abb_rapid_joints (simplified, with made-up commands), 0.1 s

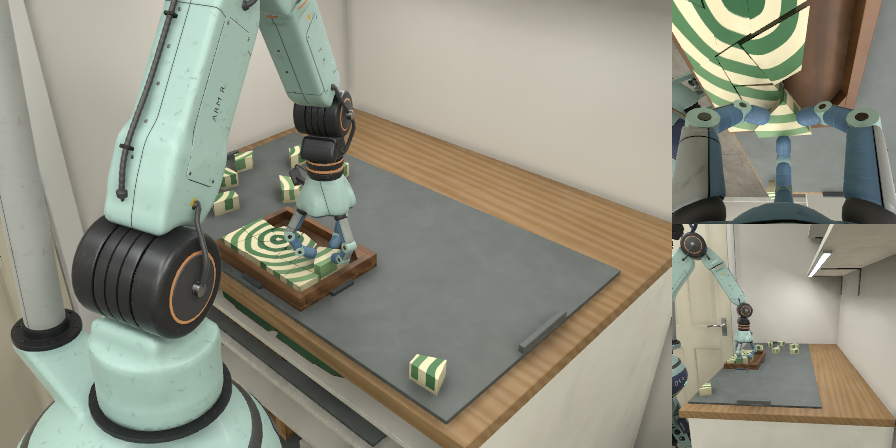R joints -21 24 122 -6 34 63, 367 133 938, -6 -5 -100, 79 -61 -1, 33, tips 0 -26 133, 20 12 133, -21 12 133. Torso joints 313. Base. Camera -275 -591 1592, 58 63 -52, 73 -69 -3
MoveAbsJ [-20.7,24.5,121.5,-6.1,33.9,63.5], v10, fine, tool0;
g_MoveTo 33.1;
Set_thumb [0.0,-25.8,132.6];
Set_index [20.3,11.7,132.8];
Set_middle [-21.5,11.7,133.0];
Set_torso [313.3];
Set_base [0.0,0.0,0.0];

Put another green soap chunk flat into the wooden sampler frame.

MoveAbsJ [-20.5,25.1,121.7,-6.3,33.1,63.5], v40, fine, tool0;
g_MoveTo 18.3;
Set_thumb [0.0,-18.4,128.6];
Set_index [10.9,6.6,127.2];
Set_middle [-10.5,5.1,126.0];
Set_base [0.0,0.1,0.0];
